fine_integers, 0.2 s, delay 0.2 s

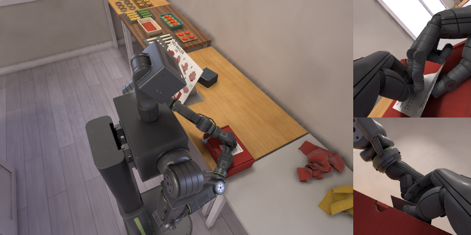R 422 -18 919, 63 69 -37, 39 13 91, 8, tips 13 31 104, 20 51 105, 5 51 105, -8 34 54, -18 33 47. L 469 -24 912, 34 -38 -86, -56 66 -51, 0, tips 10 -39 102, 18 -40 105, 3 -43 106, -10 -38 102, -23 -40 92. Base. Camera -66 -435 1884, 28 58 -77, 90 -43 1
42216,-1777,91887,10727,21206,15583,758,1266,3050,10355,2007,5052,10535,539,5085,10508,-846,3401,5422,-1833,3322,4657,46914,-2421,91247,-9886,26843,-7332,0,1033,-3922,10186,1829,-3986,10470,257,-4250,10554,-1007,-3798,10189,-2327,-4024,9197,0,0,0

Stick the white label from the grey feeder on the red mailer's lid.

41882,-1903,91930,10669,21107,15698,3131,1249,1204,10295,2004,5609,10540,485,5698,10511,-829,3388,5564,-1834,3319,4758,47087,-2285,90637,-9980,26901,-7211,0,1302,-4110,10144,1733,-3493,10239,316,-3766,10414,-1007,-3790,10189,-2318,-4021,9197,-14,-3,-2
